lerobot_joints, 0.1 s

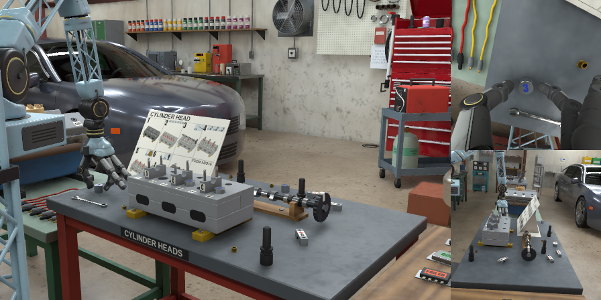R joints -16 47 -6 126 31 8 69, 549 90 32, 0 0 -100, 4 -100 0, 46, tips 0 -36 176, 30 125 157, 0 34 178, -30 125 157. Torso joints 610. Camera -809 -1011 524, 89 39 -21, 40 -92 0
{"j1.pos": -15.8, "j2.pos": 47.1, "j3.pos": -6.0, "j4.pos": 125.7, "j5.pos": 31.0, "j6.pos": 8.4, "j7.pos": 68.8, "grip.pos": 30, "thumb_x.pos": 0.0, "thumb_y.pos": -35.8, "thumb_z.pos": 176.0, "index_x.pos": 30.3, "index_y.pos": 125.0, "index_z.pos": 156.7, "middle_x.pos": 0.0, "middle_y.pos": 33.7, "middle_z.pos": 177.9, "ring_x.pos": -30.3, "ring_y.pos": 125.0, "ring_z.pos": 156.8, "t1.pos": 610.2}

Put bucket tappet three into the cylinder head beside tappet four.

{"j1.pos": -15.7, "j2.pos": 47.1, "j3.pos": -5.9, "j4.pos": 125.7, "j5.pos": 31.0, "j6.pos": 8.3, "j7.pos": 68.7, "grip.pos": 30, "thumb_x.pos": 0.0, "thumb_y.pos": -35.3, "thumb_z.pos": 176.1, "index_x.pos": 30.3, "index_y.pos": 125.0, "index_z.pos": 156.9, "middle_x.pos": 0.0, "middle_y.pos": 33.8, "middle_z.pos": 177.9, "ring_x.pos": -30.3, "ring_y.pos": 125.0, "ring_z.pos": 156.9, "t1.pos": 610.2}
